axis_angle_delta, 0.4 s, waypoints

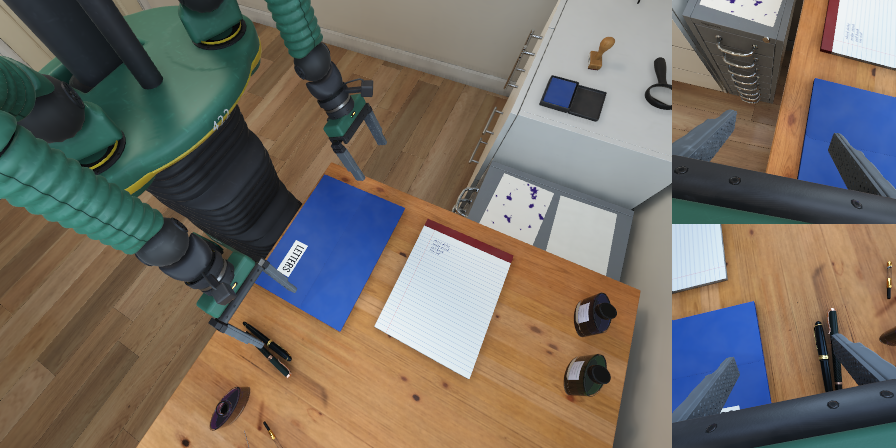R 490 -274 835, 50 1 -87, 1 -100 0, 110. L 487 155 835, 50 0 -87, 1 -100 0, 110. Base. Camera 704 -294 1474, -28 35 -89, 87 49 -8

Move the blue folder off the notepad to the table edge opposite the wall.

done
